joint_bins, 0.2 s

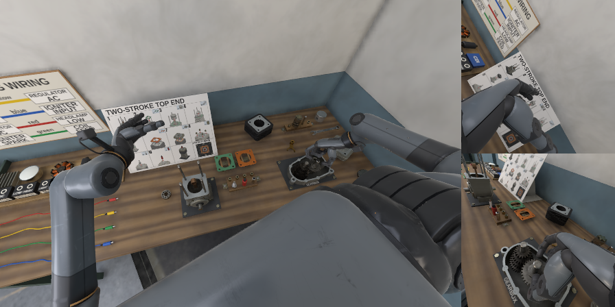R joints -40 68 14 92 111 -57 -44, 269 -543 94, -25 30 -92, 94 29 -16, 21, tips 17 21 108, 26 72 109, 6 44 74, -13 40 66. L joints 2 16 -12 119 -147 47 -88, 549 -1 356, 37 -92 -10, -83 -38 40, 96, tips 17 13 122, 29 -106 123, 6 -107 125, -18 -107 121. Torso joints 775. Base. Camera 112 -34 737, 48 -27 -83, -48 -88 0

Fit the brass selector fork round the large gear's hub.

122 130 135 133 129 126 131 54 128 128 128 128 128 128 128 128 128 128 128 128 128 128 128 128 128 128 128 255 128 128 128 128 128 128 128 128 128 128 128 128 128 128 128 128
